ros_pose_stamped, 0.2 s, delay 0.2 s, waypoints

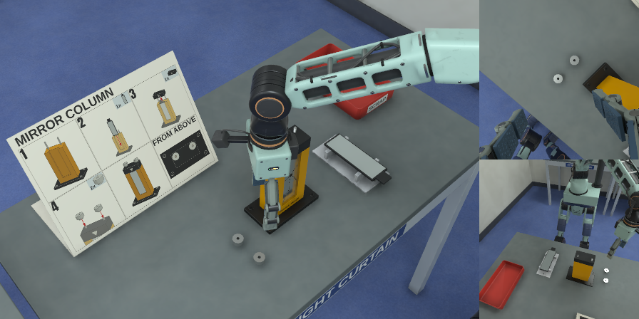R 554 293 223, 2 0 -100, 84 -55 2, 95. Base. Camera 85 799 1128, 48 -45 -75, -69 -73 0
pose: {position: {x: 0.5542, y: 0.2933, z: 0.2229}, orientation: {x: 0.880, y: 0.475, z: 0.007, w: 0.005}}
gripper: {position: 0.0953}
base: {forward: 0.0000, left: 0.0000, turn_left: 0.000}

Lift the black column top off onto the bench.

pose: {position: {x: 0.6034, y: 0.1980, z: 0.2613}, orientation: {x: 0.994, y: 0.112, z: 0.006, w: 0.003}}
gripper: {position: 0.1109}
base: {forward: 0.0005, left: -0.0004, turn_left: 0.000}
